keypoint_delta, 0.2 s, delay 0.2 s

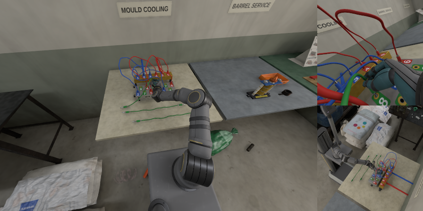R -44 557 706, -62 23 75, 77 0 64, 0, tips 13 32 105, 22 42 106, 6 47 105. Base. Head -9 52. Camera 675, 0 78 62, 100 0 0

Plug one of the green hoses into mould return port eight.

R498522503t505537479i493482490m497484490 B500500500
